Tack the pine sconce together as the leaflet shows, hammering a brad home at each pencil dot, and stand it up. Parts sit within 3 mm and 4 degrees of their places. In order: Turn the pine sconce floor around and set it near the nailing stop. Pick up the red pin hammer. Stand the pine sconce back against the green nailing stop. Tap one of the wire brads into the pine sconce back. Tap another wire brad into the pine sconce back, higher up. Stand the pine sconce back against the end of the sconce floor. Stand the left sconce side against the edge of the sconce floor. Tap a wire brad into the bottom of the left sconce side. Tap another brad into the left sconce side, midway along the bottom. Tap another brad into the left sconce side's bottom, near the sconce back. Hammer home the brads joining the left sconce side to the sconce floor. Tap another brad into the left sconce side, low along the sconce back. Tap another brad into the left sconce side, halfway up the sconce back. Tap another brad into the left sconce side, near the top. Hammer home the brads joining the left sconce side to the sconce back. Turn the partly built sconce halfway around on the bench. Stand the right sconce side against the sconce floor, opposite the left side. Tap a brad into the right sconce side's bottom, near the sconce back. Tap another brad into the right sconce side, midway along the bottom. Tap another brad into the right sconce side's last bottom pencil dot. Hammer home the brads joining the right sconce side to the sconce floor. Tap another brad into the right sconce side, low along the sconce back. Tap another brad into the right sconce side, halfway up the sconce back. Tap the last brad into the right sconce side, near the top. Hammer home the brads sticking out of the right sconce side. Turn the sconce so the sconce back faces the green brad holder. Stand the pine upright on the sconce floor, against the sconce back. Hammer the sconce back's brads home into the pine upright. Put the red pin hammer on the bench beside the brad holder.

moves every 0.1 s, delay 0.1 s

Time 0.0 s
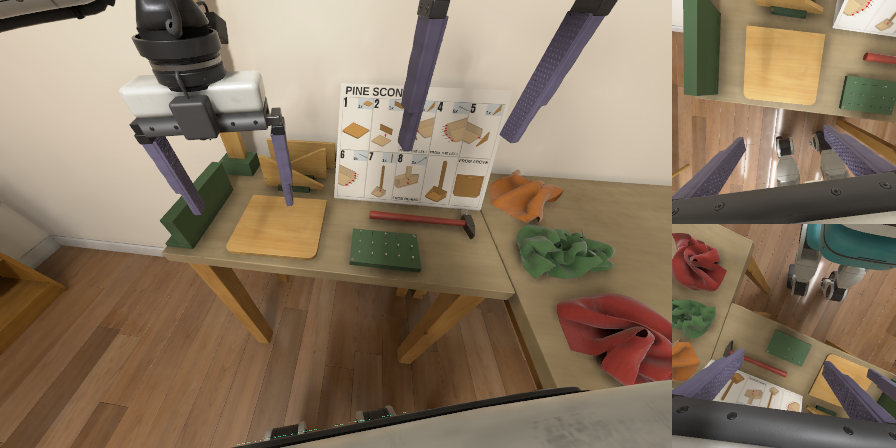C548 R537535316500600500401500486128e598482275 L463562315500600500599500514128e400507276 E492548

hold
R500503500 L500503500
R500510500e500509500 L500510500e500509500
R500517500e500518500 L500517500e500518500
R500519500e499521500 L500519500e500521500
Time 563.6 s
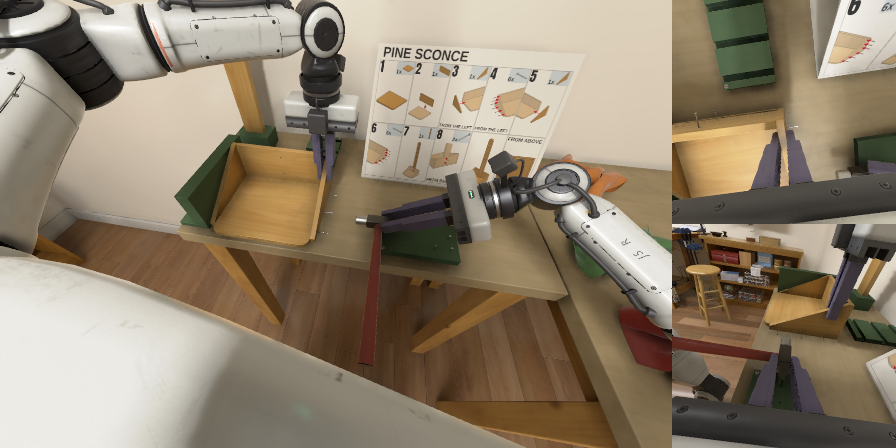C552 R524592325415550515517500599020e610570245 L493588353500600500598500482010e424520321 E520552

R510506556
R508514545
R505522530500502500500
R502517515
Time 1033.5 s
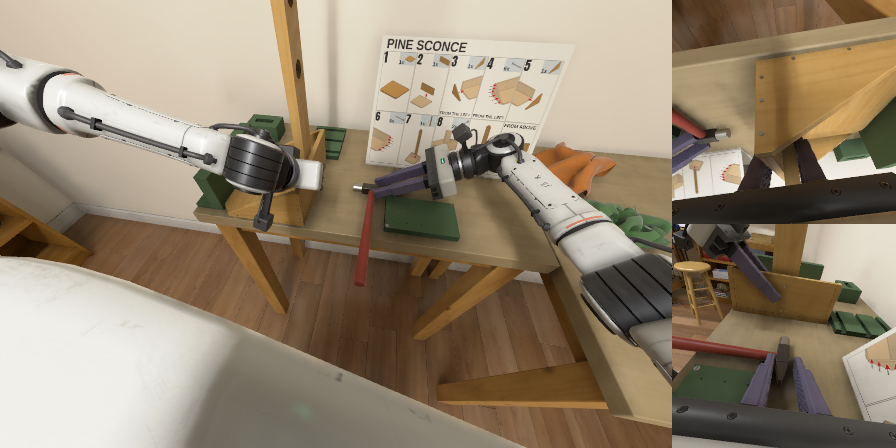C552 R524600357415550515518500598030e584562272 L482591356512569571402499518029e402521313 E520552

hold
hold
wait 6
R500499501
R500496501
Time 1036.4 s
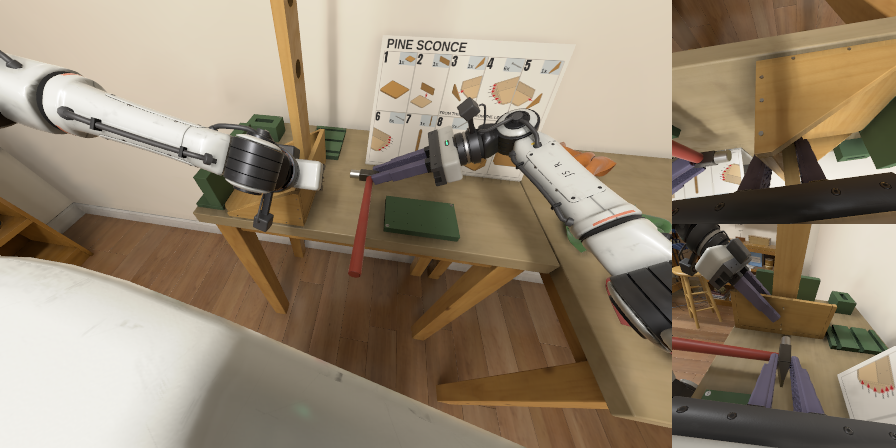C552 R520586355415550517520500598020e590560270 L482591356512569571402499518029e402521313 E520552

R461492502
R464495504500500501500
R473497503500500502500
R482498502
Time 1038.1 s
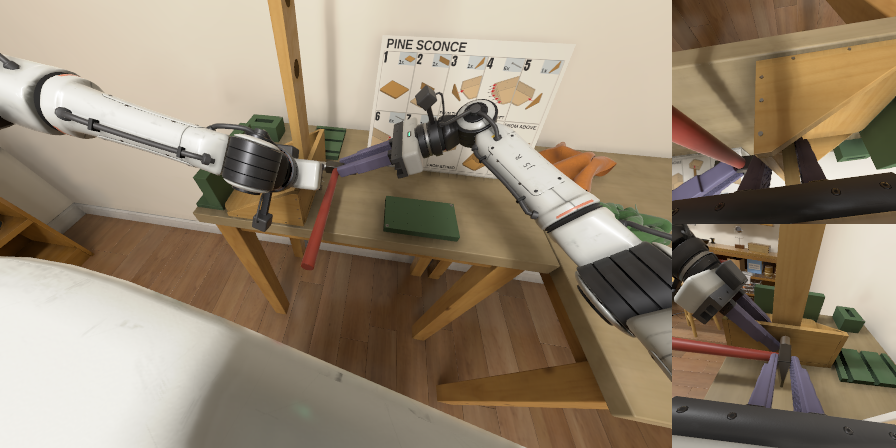C552 R502583356414548517520500598020e583559273 L482591356513569571402500518029e401521312 E520552

R547504497499500499500
R546504497 L496508500
R528502498
hold
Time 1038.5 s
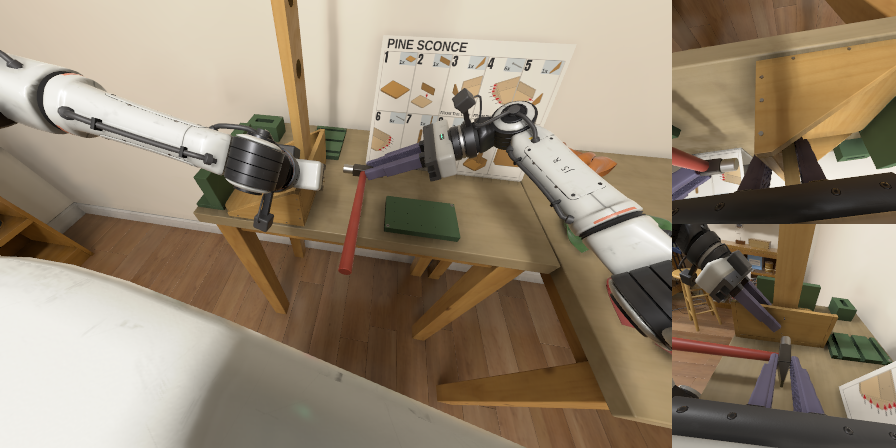C552 R520584354415550517520500598020e591559269 L482591356512569571402499518029e402521313 E520552

R498500501 L495508500
hold
hold
hold
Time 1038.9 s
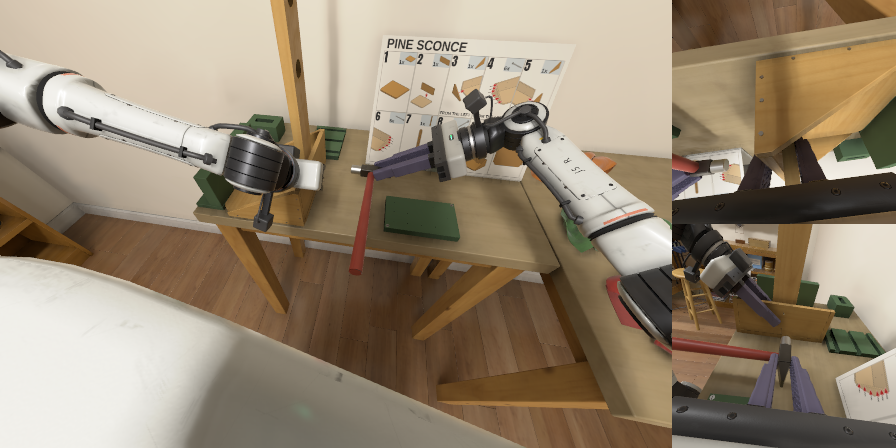C552 R522584354415550517520500598020e592559269 L482591356512569571402499518029e402521312 E520552

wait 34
R439494506
R395489509499499500500
R451494503
R531500498
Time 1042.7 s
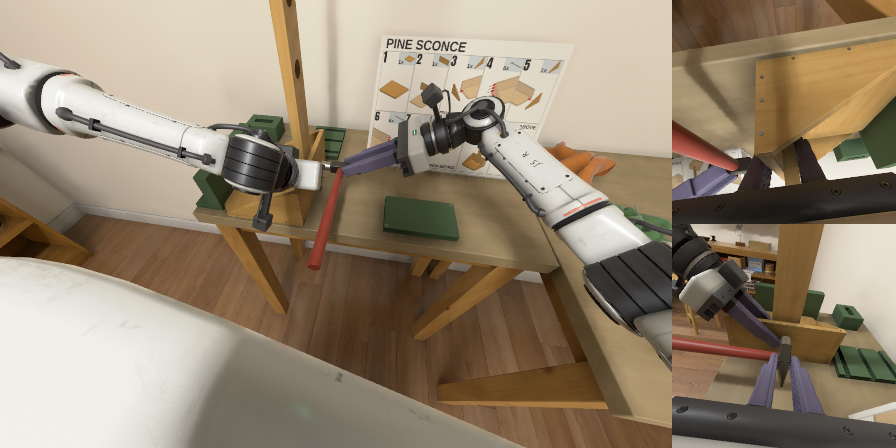C552 R501583356416552516519500598021e581557275 L481591356512569571401500517030e401521312 E520552

R556508497
R556506495
R531504497
R509501500
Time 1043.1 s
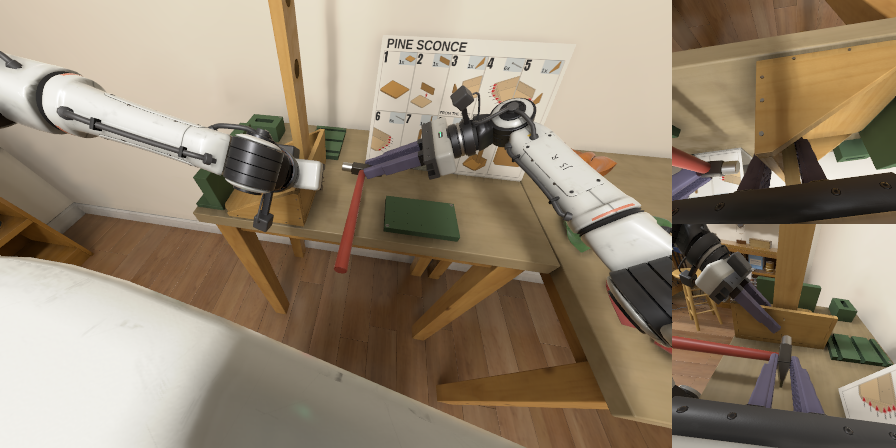C552 R519584354415550517519500598020e590558270 L482591356512569571401500517030e401521312 E520552

R500500501
hold
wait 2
R500500500499500501500
R498500500
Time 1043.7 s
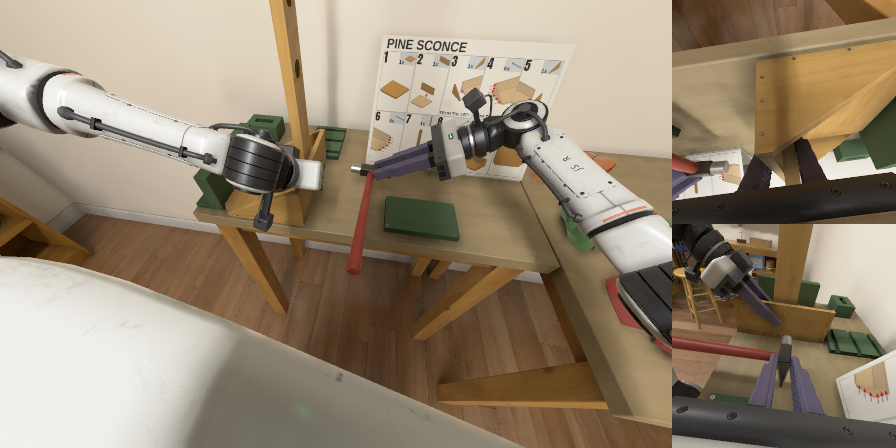C552 R521584354415550517519500598020e591558269 L482591356512569571402500517030e402521313 E520552

R456496505499499500500
R399490510499498500500
R430492506
R519501497500500500500
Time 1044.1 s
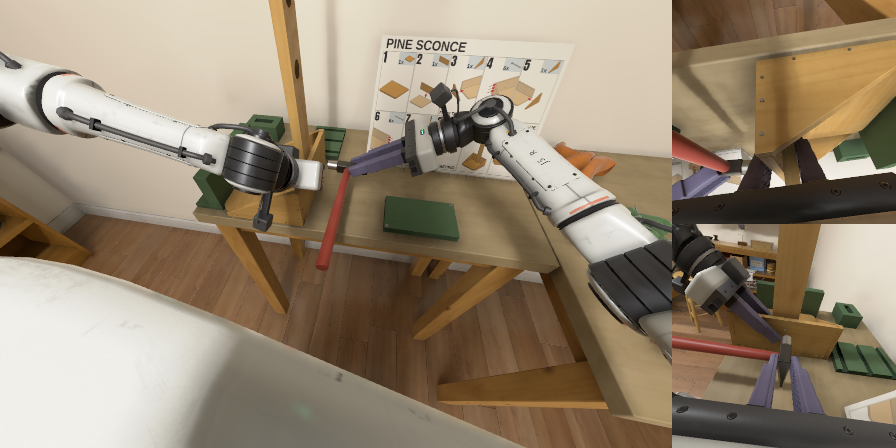C552 R500582356415550515517500598021e580557275 L481591356512569571401499517030e401521312 E520552

R548507494
R561508496 L497508500
R539504497
R515502499
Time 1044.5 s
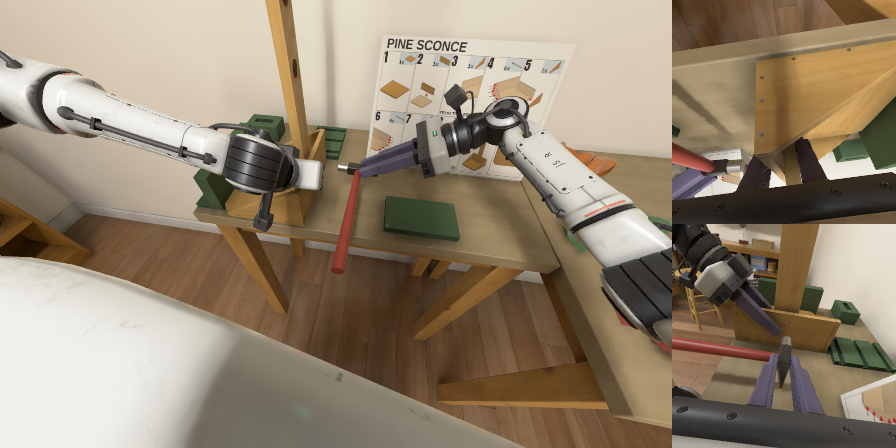C552 R517583354415550515517499598020e588558271 L481591356512569571401500517031e401521312 E520552

hold
hold
hold
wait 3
R490499501
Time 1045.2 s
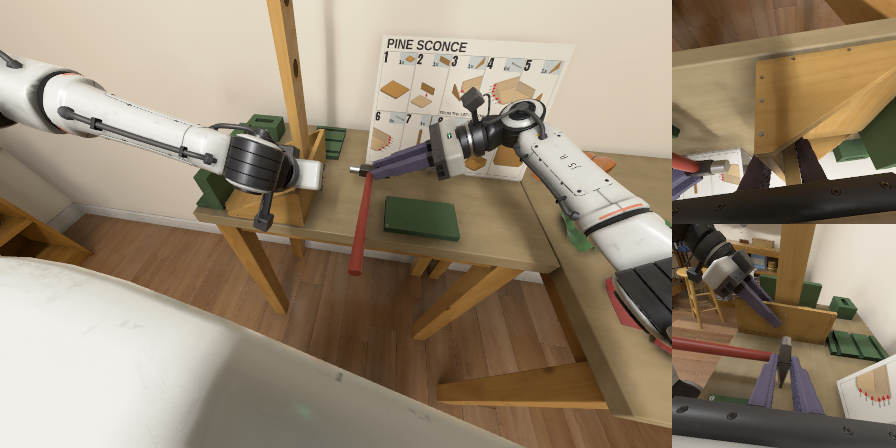C552 R521584354415550515517499598020e590558270 L482591356512569571401500517030e402521313 E520552

R439494506
R399490509
R454495503
R530499497500500503500
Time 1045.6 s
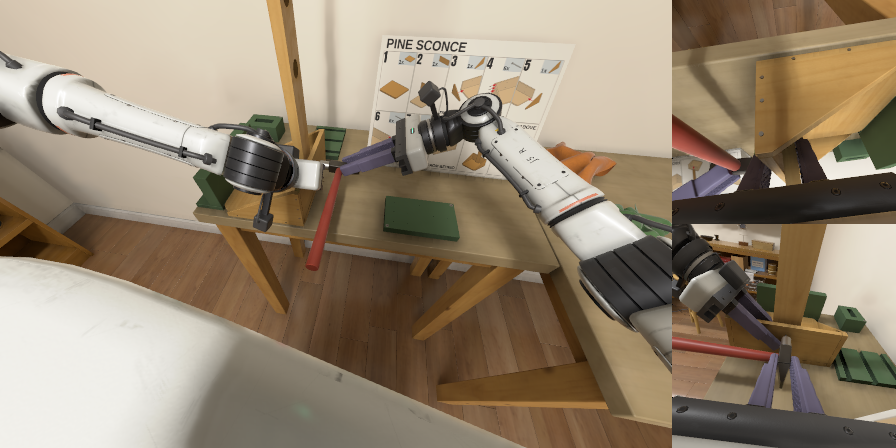C552 R500583356416552515518500598021e580556275 L481591356512569571401500516031e402521313 E520552

R555508496
R557506496
R531503497
R510501500
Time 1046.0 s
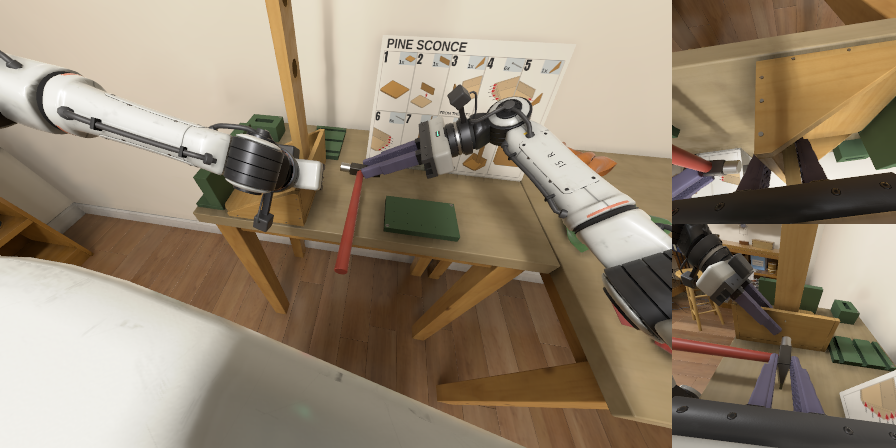C552 R517584354415550515517499598020e589558271 L481591356512569571401500517031e401521312 E520552

R501500501
hold
hold
hold
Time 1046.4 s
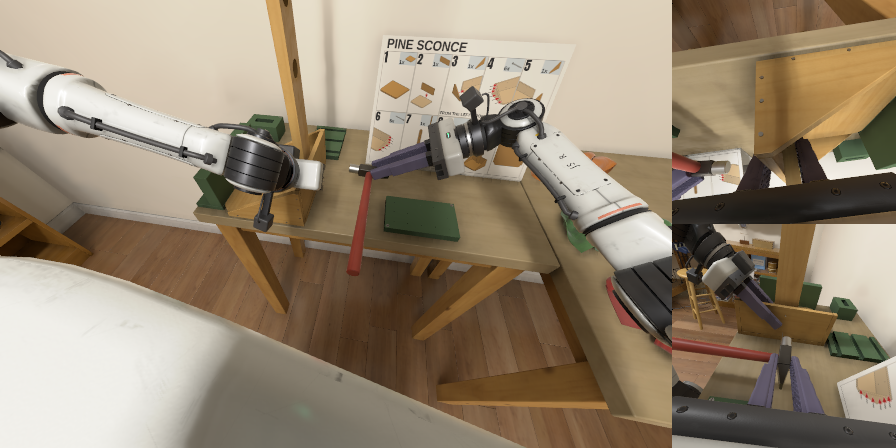C552 R520584354415550515517500598020e590558270 L482591356512569571401500517031e402521313 E520552

hold
hold
hold
hold
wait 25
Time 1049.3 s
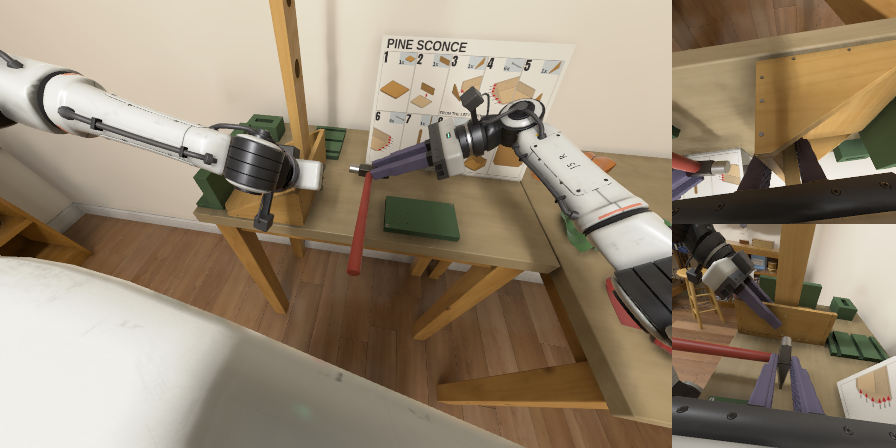C552 R520584354415550515518500598020e590558270 L482591356512569571401499517030e402521313 E520552

hold
hold
hold
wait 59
R440494506499499500500
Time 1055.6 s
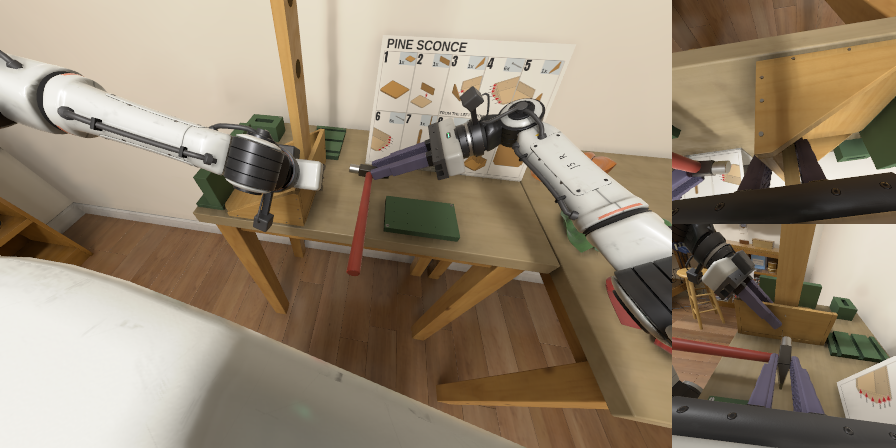C552 R520584354415550515518500598020e590558270 L482591356512569571402499518029e402521313 E520552

R397489510
R451494503499499500500
R531499498
R556508497
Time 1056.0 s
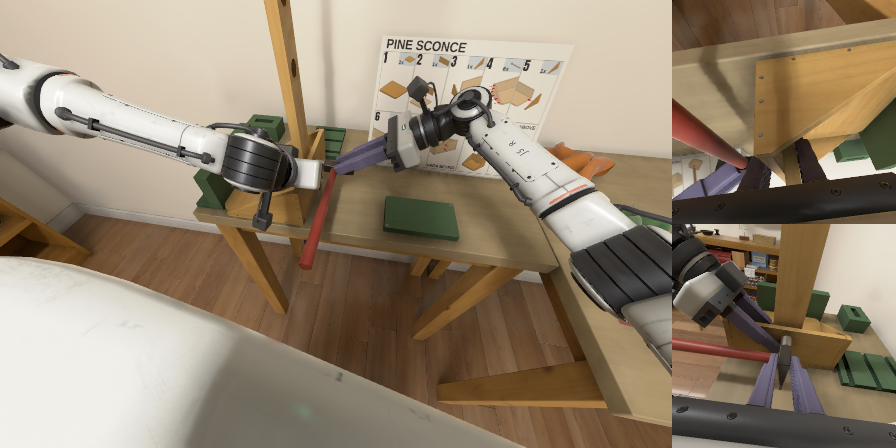C552 R500581356415551514516500599021e579555276 L481591356513569571401500517030e401522312 E520552

R556506496
R531503497
hold
hold
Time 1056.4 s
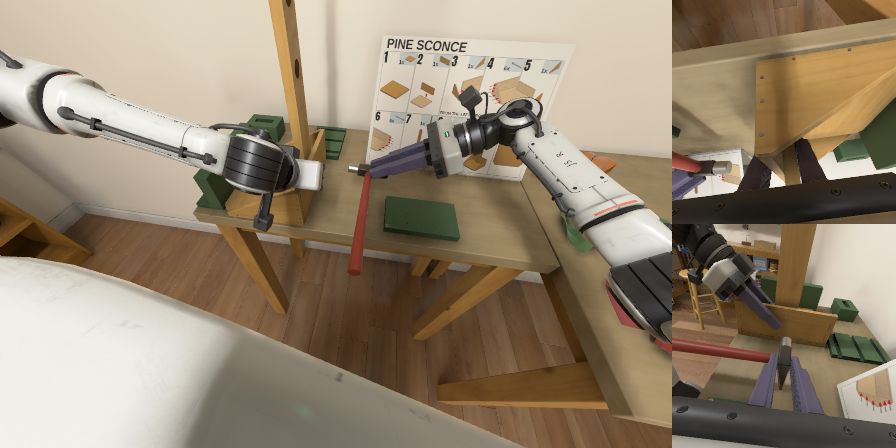C552 R520584354414549514516500599020e589557271 L482591356512569571401500517030e402521313 E520552

hold
hold
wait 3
R491499501
R442494506
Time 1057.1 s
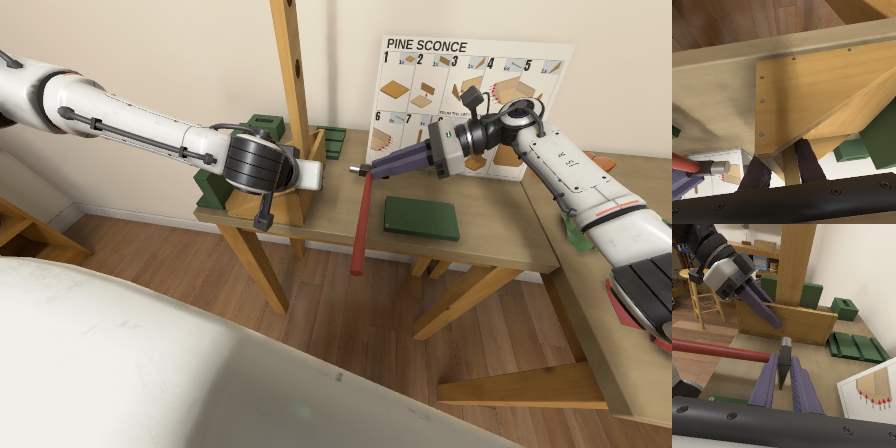C552 R520584354414550514516500599020e589557271 L482591356512569571402500517030e402521313 E520552

R404490509
R456495503
R531500497
R554509496
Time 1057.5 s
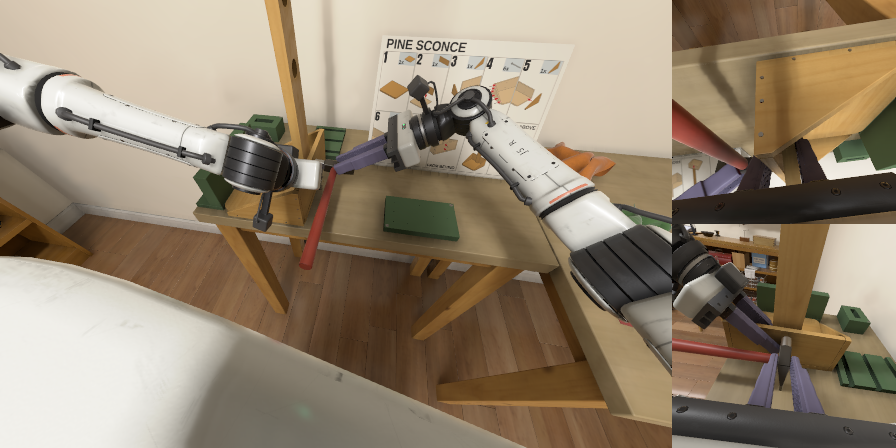C552 R500581356415551514516500599021e579555276 L481591356512569571401500517030e401521313 E520552

R555506496
R531503498
R510501500
hold
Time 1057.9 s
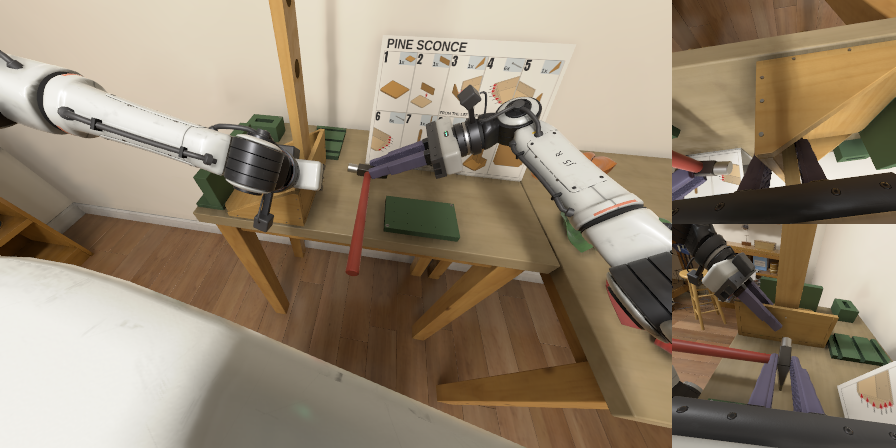C552 R519583354414549514516500599020e589557271 L482591356512569571401500517030e402521313 E520552

hold
hold
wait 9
R508501499
R515505499
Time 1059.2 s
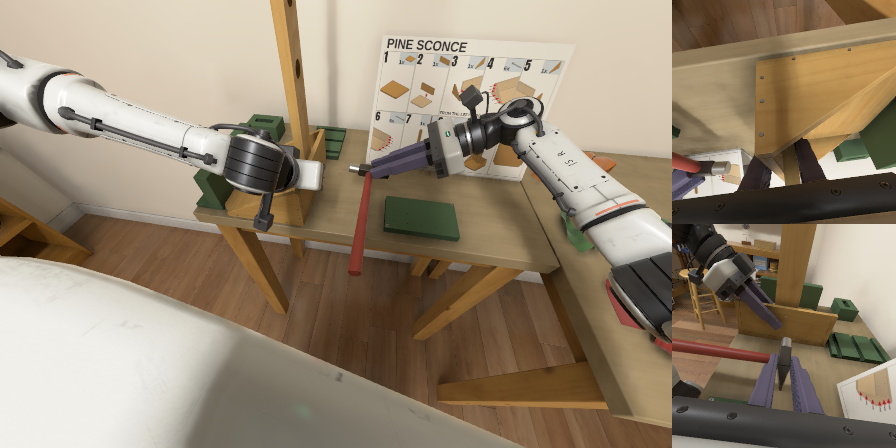C552 R520583354414550514516500599020e589557271 L482591356512569571402499517029e402521313 E520552

R511517503
R501526507
R497519505
R498506502
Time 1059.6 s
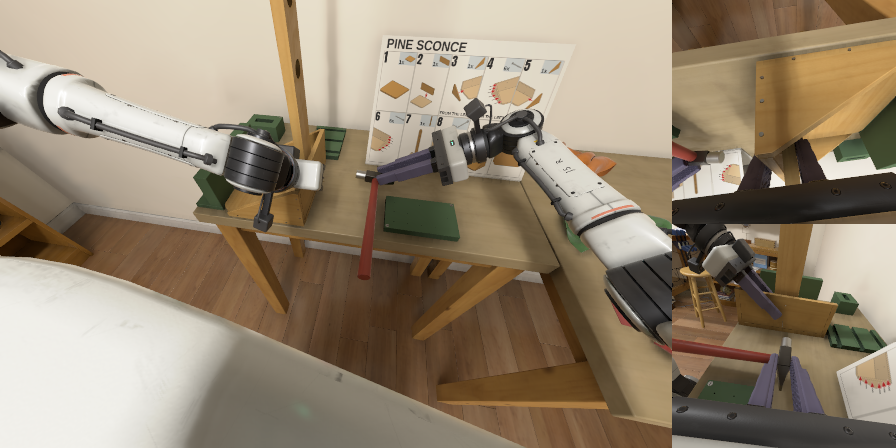C552 R524590355414549514516500599020e587558271 L482591356512569571402499517029e402521313 E520552

hold
R500500500
hold
hold
R499510501
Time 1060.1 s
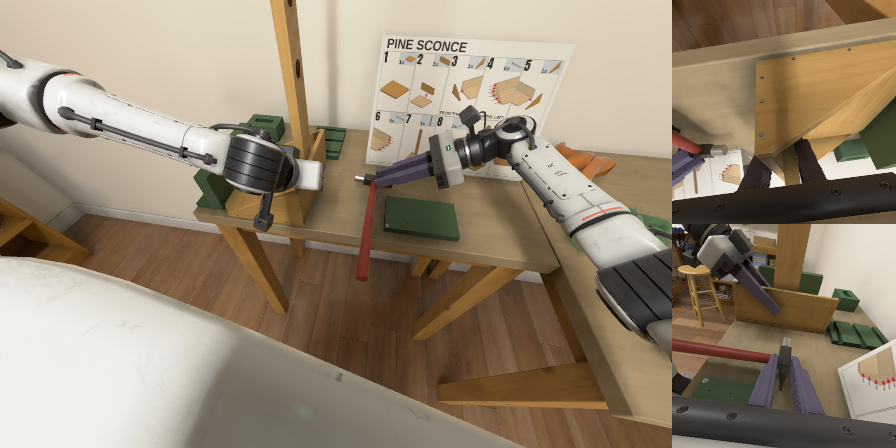C552 R524592356414550514516500599020e587559271 L482591356512569571402499517029e402521313 E520552

R499520501
R499518500
R499511500500500500510
R499505501
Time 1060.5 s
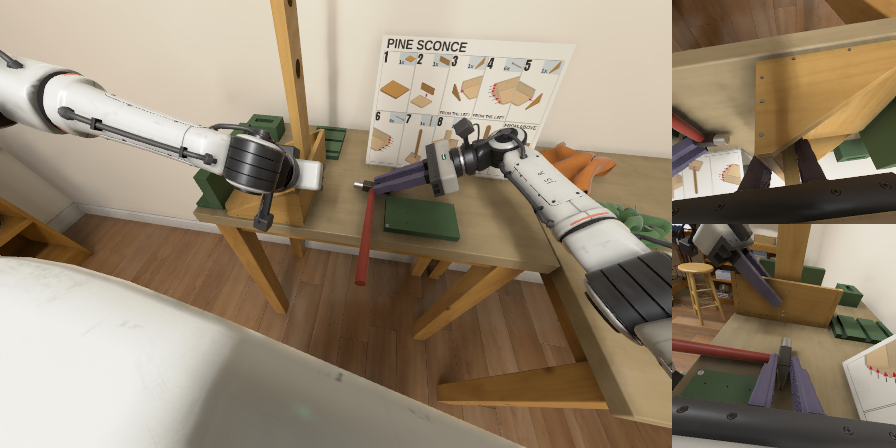C552 R523598356414549514516500599020e585561271 L482591356512569571402499517029e402521313 E520552

R500504501499500499500
hold
hold
hold
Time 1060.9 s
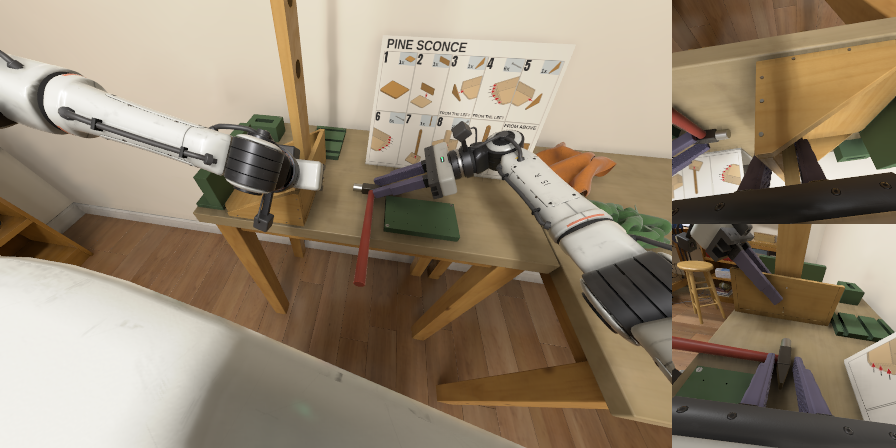C552 R523599356415550514516500599030e584561272 L482591356512569571402499517029e402521313 E520552

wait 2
R502499500
R505498500
R506500501
R505504501
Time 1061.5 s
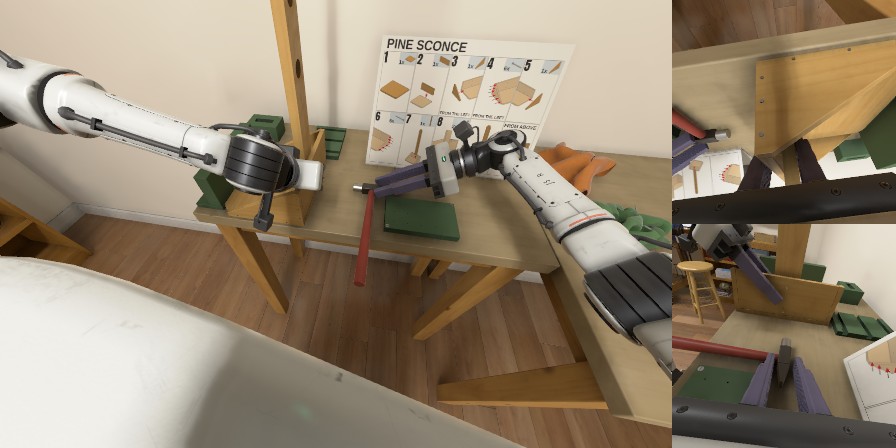C552 R525598356415550514516500599030e585561271 L482591356512569571402499517029e402521313 E520552

R501505502
R498505502500501500500
R495505503500502500500
R494505502
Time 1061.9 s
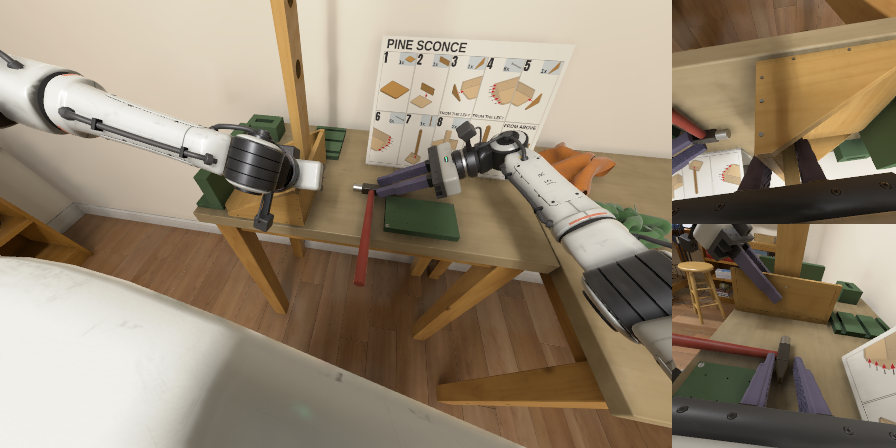C552 R525599356414550514517500599030e585561272 L482591356512569571402499517029e402521313 E520552

hold
hold
R499502501500501499469
hold
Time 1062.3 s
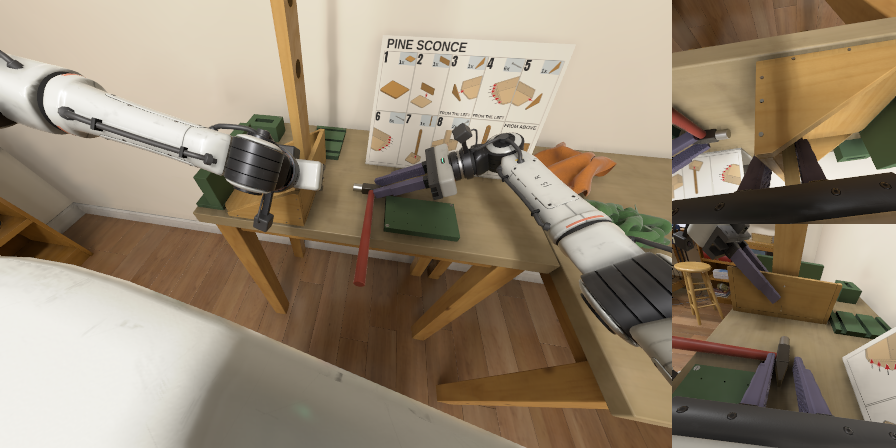C552 R524600356414550515517500598030e584562272 L482591356512569571402499517029e402521313 E520552

R500502501500500500500
hold
R500501501
hold
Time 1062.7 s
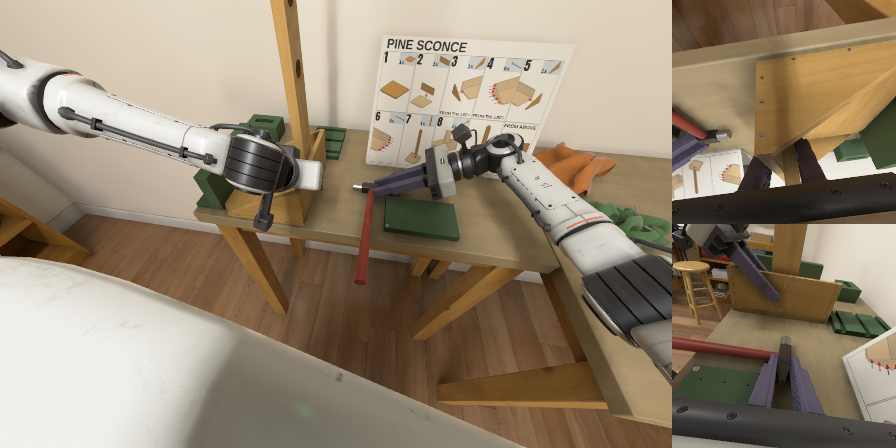C552 R524600357415550516518500598020e585562271 L482591356512569571402499518029e402521313 E520552

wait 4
R500499501
R500496501
R499489501
R498484500
R499489500
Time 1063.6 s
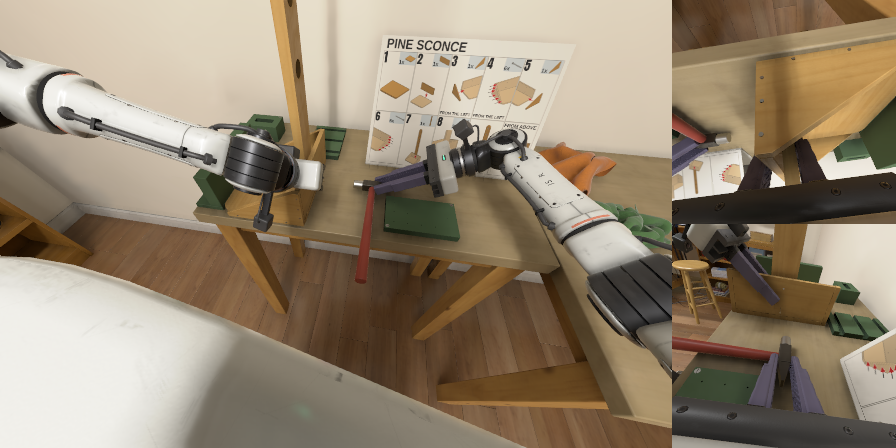C552 R524597357415550516518499598020e586561271 L482591356512569571402499518029e402521312 E520552

hold
R499499500498500501500
hold
hold
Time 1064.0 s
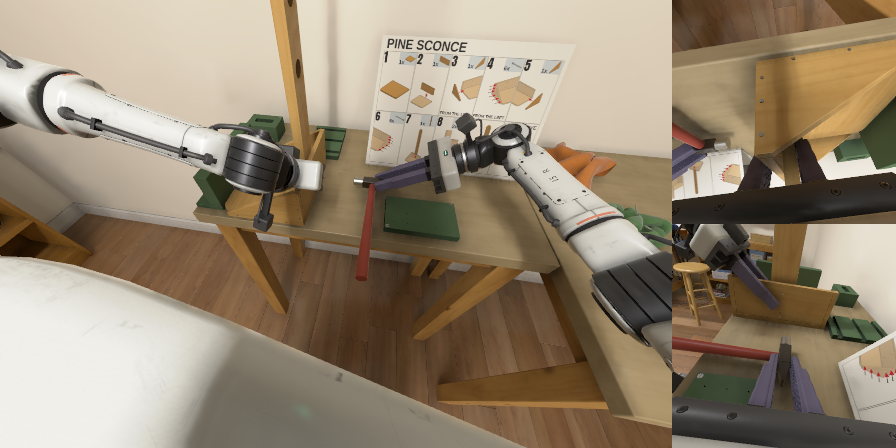C552 R524595356415550516518500598020e586560271 L482591356512569571402499518029e402521312 E520552

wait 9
R493479495
R488461492499501501500
R492471494
R497491498
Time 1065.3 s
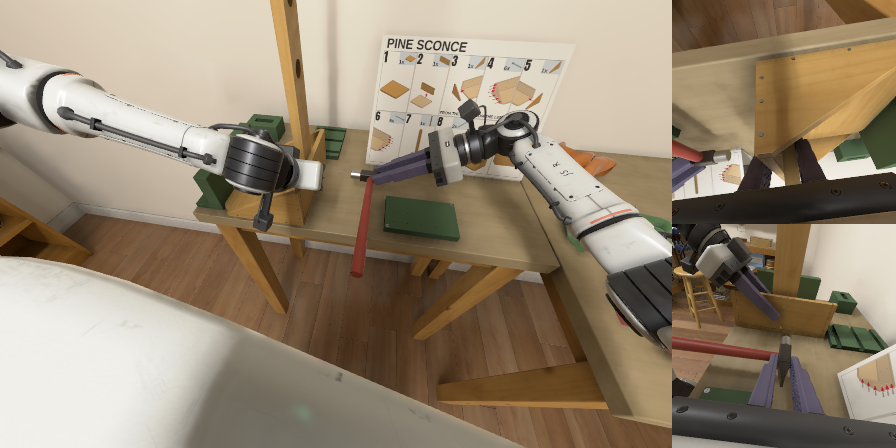C552 R521587355415550517519500598020e590559270 L482591356512569571402499518029e402521313 E520552

hold
hold
R490499501
R440494506
